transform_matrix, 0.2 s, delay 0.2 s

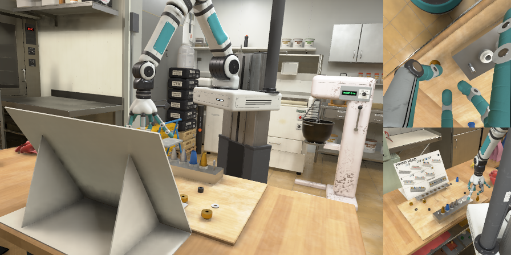R 486 78 113, 0 1 -100, 83 56 0, 36, tips 0 -26 147, 109 -35 133, 16 21 147, -15 21 146, -113 -37 129. Base. Camera 830 1071 361, -48 -85 -19, -87 48 6
matrix: -0.564 0.826 -0.005 0.486 0.826 0.564 0.005 0.078 0.007 -0.001 -1.000 0.113; gripper: 0.036; thumb: 0.000 -0.026 0.147; index: 0.109 -0.035 0.133; middle: 0.016 0.021 0.147; ring: -0.015 0.021 0.146; little: -0.113 -0.037 0.129
base: 0.000 0.000 0.000

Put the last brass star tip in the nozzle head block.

matrix: -0.564 0.826 -0.001 0.501 0.826 0.564 -0.002 0.046 -0.001 -0.002 -1.000 0.076; index: 0.113 -0.037 0.129; middle: 0.016 0.022 0.147; little: -0.112 -0.036 0.130
